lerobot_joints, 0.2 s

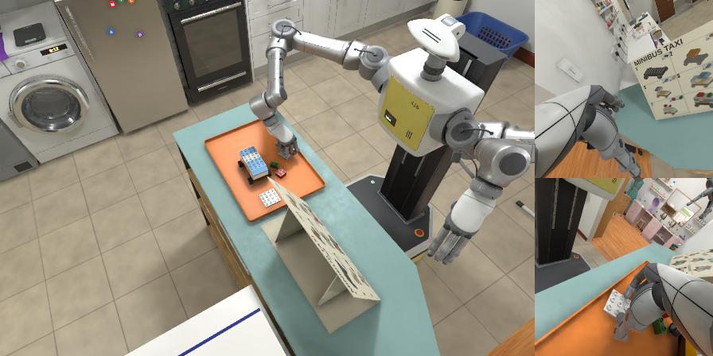R joints 74 74 -75 119 126 -58 -62, 501 -202 14, -1 2 -100, -34 94 3, 17, tips 16 27 122, 17 74 123, 7 47 80, -11 44 71. L joints 53 131 -31 139 98 -67 67, 424 460 290, 0 0 -100, -91 -42 0, 104, tips 9 10 133, 25 -112 135, 6 -113 135, -11 -113 131. Torso joints 606. Base. Camera 977 633 1089, -25 -55 -79, -88 47 -5
{"right_j1.pos": 74.4, "right_j2.pos": 73.7, "right_j3.pos": -75.1, "right_j4.pos": 118.8, "right_j5.pos": 125.5, "right_j6.pos": -58.3, "right_j7.pos": -61.8, "right_grip.pos": 17, "right_thumb_x.pos": 15.9, "right_thumb_y.pos": 27.3, "right_thumb_z.pos": 121.9, "right_index_x.pos": 17.4, "right_index_y.pos": 74.2, "right_index_z.pos": 123.3, "right_middle_x.pos": 6.7, "right_middle_y.pos": 47.0, "right_middle_z.pos": 79.6, "right_ring_x.pos": -10.9, "right_ring_y.pos": 43.6, "right_ring_z.pos": 70.9, "left_j1.pos": 52.6, "left_j2.pos": 131.0, "left_j3.pos": -31.4, "left_j4.pos": 138.6, "left_j5.pos": 97.6, "left_j6.pos": -66.7, "left_j7.pos": 66.9, "left_grip.pos": 100, "left_thumb_x.pos": 8.8, "left_thumb_y.pos": 9.9, "left_thumb_z.pos": 133.1, "left_index_x.pos": 24.9, "left_index_y.pos": -112.5, "left_index_z.pos": 134.8, "left_middle_x.pos": 6.5, "left_middle_y.pos": -112.6, "left_middle_z.pos": 135.3, "left_ring_x.pos": -11.4, "left_ring_y.pos": -113.2, "left_ring_z.pos": 131.3, "t1.pos": 605.5, "forward.pos": 0.0, "left.pos": 0.0, "turn_left.pos": 0.0}

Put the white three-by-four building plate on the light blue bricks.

{"right_j1.pos": 74.3, "right_j2.pos": 73.6, "right_j3.pos": -75.1, "right_j4.pos": 118.7, "right_j5.pos": 125.5, "right_j6.pos": -58.2, "right_j7.pos": -61.9, "right_grip.pos": 2, "right_thumb_x.pos": 15.9, "right_thumb_y.pos": 32.2, "right_thumb_z.pos": 121.1, "right_index_x.pos": 17.6, "right_index_y.pos": 69.4, "right_index_z.pos": 121.6, "right_middle_x.pos": 6.7, "right_middle_y.pos": 47.0, "right_middle_z.pos": 76.3, "right_ring_x.pos": -10.9, "right_ring_y.pos": 43.5, "right_ring_z.pos": 68.4, "left_j1.pos": 52.6, "left_j2.pos": 131.0, "left_j3.pos": -31.4, "left_j4.pos": 138.5, "left_j5.pos": 97.7, "left_j6.pos": -66.8, "left_j7.pos": 66.8, "left_grip.pos": 100, "left_thumb_x.pos": 8.8, "left_thumb_y.pos": 9.9, "left_thumb_z.pos": 133.1, "left_index_x.pos": 24.9, "left_index_y.pos": -112.5, "left_index_z.pos": 134.8, "left_middle_x.pos": 6.5, "left_middle_y.pos": -112.6, "left_middle_z.pos": 135.3, "left_ring_x.pos": -11.4, "left_ring_y.pos": -113.2, "left_ring_z.pos": 131.3, "t1.pos": 605.4, "forward.pos": 0.0, "left.pos": 0.0, "turn_left.pos": 0.0}
